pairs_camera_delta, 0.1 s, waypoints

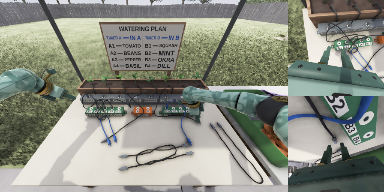R 351 144 620, 47 76 45, 38 -64 67, 28. L -420 6 550, 16 32 93, 94 24 -24, 34. Base. Head 0 43. Camera 573, 0 -73 -68

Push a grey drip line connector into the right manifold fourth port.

R: position x=-1 y=+13 z=+12 rotation rx=+0.2 ry=-0.1 rz=+0.7 | L: position x=+0 y=+0 z=+0 rotation rx=+0.2 ry=-0.3 rz=-0.6 | base forward=+0 left=+0 turn_left=+0.0 | head pan=-0.4 tilt=+0.1
